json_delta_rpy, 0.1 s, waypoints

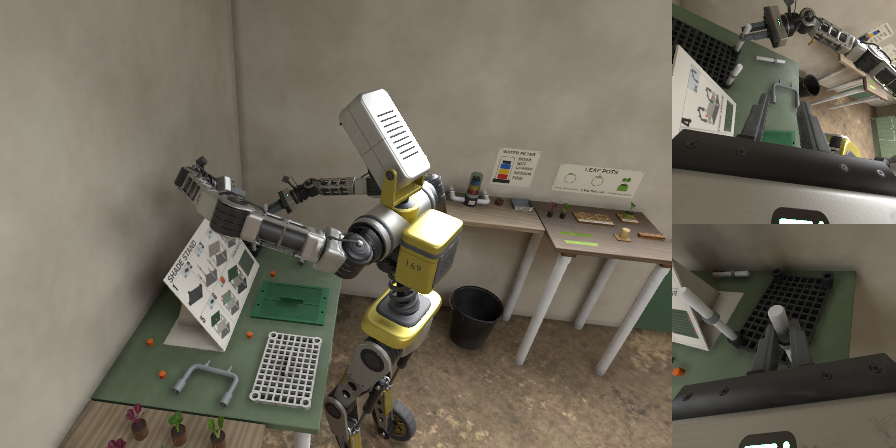R 672 -133 119, 53 72 -45, 80 -59 0, 14. L 541 137 361, 0 -81 -58, -84 -31 44, 34. Base. Camera -401 961 1073, 47 -69 -55, -81 -59 6

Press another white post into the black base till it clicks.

{"right": {"position": {"x": -1.0, "y": -0.8, "z": -11.8}, "rotation": {"roll": -2.1, "pitch": 2.0, "yaw": -0.5}, "grip": 0.00}, "left": {"position": {"x": 4.6, "y": -1.2, "z": -2.7}, "rotation": {"roll": -0.1, "pitch": 1.1, "yaw": 0.4}}, "base": {"forward": 0.0, "left": 0.1, "turn_left": 0.0}}
